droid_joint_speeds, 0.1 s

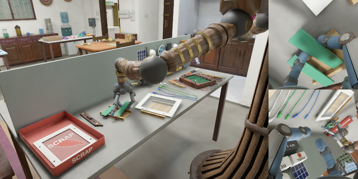R joints 64 71 -95 123 96 -57 -36, 553 -66 1021, 1 71 -71, 1 71 71, 21, tips 0 -21 179, 146 0 158, 0 20 178, -146 0 158. L joints 79 72 -103 101 71 -80 45, 586 502 834, 1 -3 -100, -94 -34 0, 35, tips 0 28 179, 143 0 160, 0 -27 179, -141 0 162. Torso joints 362. Base. Camera -245 1143 1397, 69 -61 -39, -67 -74 -3

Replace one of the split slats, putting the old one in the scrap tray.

[0.00, 0.00, 0.00, 0.00, 0.00, 0.00, 0.00, 0.89, 0.000, 0.000, 0.000, 0.000, 0.000, 0.000, 0.000, 0.000, 0.000, 0.000, 0.000, 0.000, 0.00, 0.00, 0.00, 0.00, 0.00, 0.00, 0.00, 0.90, 0.000, -0.020, -0.006, -0.009, 0.000, 0.015, 0.000, 0.009, 0.001, 0.017, 0.000, 0.007, 0.000, 0.000, 0.000, 0.00]
